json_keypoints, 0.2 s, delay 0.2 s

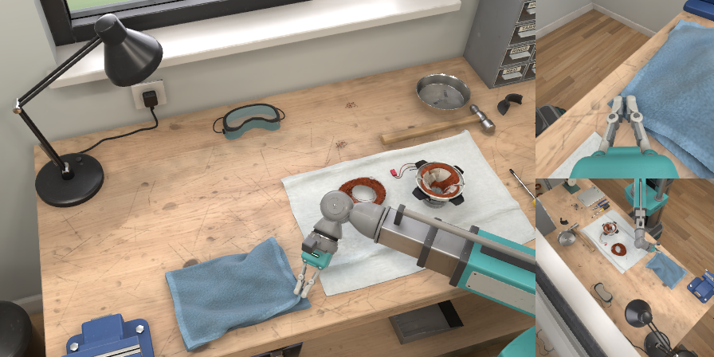R 354 556 854, -58 59 -56, 71 70 0, 3. Camera -230 795 1990, 61 -18 -77, -28 -96 -1
{"arm": {"points": [423.4, 484.6, 920.9, 345.3, 547.8, 854.2, 361.9, 564.1, 854.2]}}

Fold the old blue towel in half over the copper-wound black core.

{"arm": {"points": [411.9, 481.9, 917.0, 336.5, 541.8, 844.7, 350.6, 556.1, 844.6]}}
